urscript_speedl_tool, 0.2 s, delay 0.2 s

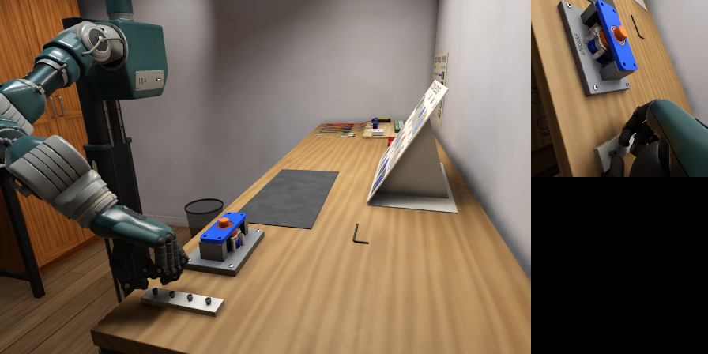R -182 301 433, 7 97 -24, 96 0 28, 6, tips 18 32 106, 18 62 107, 6 44 75, -10 40 66, -22 39 60. Base. Camera 318, -2 30 96, 100 6 0

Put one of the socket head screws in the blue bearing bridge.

speedl(in_tool([0.000, 0.000, 0.006, 0.00, 0.00, 0.00]), a=5)
rq_move(239)
set_thumb([0.000, 0.000, 0.000])
set_index([0.000, 0.000, 0.000])
set_middle([0.000, 0.000, 0.000])
set_ring([0.000, 0.000, 0.000])
set_little([0.000, 0.000, 0.000])
set_base([0.000, 0.000, 0.00])
